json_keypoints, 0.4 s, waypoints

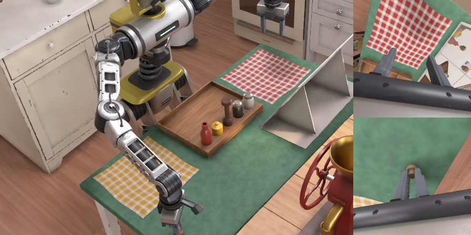R 550 -449 30, 0 0 -100, 50 -86 0, 12. L 301 371 211, -1 0 -100, 97 26 -1, 61. Base. Camera 1312 -1004 1320, -58 47 -67, 71 70 -12
{"right": {"points": [549.6, -449.6, 150.5, 541.6, -435.4, 30.5, 557.8, -463.2, 30.4]}, "left": {"points": [301.4, 371.4, 331.4, 340.0, 382.0, 211.2, 261.4, 360.8, 211.7]}, "base": [0.0, 0.0, 0.000]}

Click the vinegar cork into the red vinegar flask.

{"right": {"points": [528.1, -419.6, 206.4, 520.8, -384.6, 91.1, 534.3, -407.3, 86.4]}, "left": {"points": [303.9, 342.9, 330.9, 347.3, 318.8, 216.8, 282.7, 307.8, 213.4]}, "base": [-0.2, -0.1, 0.000]}
